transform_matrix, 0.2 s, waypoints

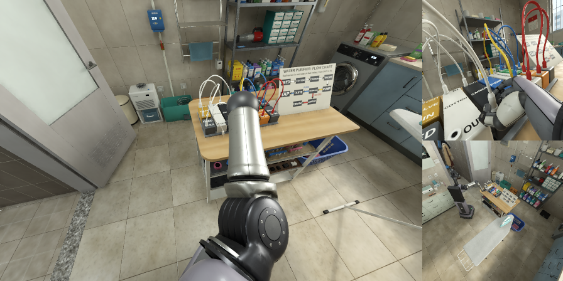R 385 -661 845, 87 -26 -41, -20 -96 18, 12, tips 16 23 90, 14 57 92, 6 36 59, -8 34 53. Base. Head -55 48. Camera 96 -67 1384, 39 -55 -74, -82 -58 0
matrix: 0.443 -0.200 0.874 0.385 0.074 -0.963 -0.258 -0.661 0.893 0.179 -0.412 0.845; gripper: 0.012; thumb: 0.016 0.023 0.090; index: 0.014 0.057 0.092; middle: 0.006 0.036 0.059; ring: -0.008 0.034 0.053
base: 0.000 0.000 0.000
head: -0.956 0.836

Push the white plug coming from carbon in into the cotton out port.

matrix: 0.443 -0.200 0.874 0.381 0.074 -0.963 -0.258 -0.661 0.893 0.179 -0.412 0.847; gripper: 0.014; thumb: 0.014 0.021 0.090; index: 0.014 0.058 0.092; middle: 0.006 0.037 0.062; ring: -0.008 0.033 0.054
head: -0.955 0.836
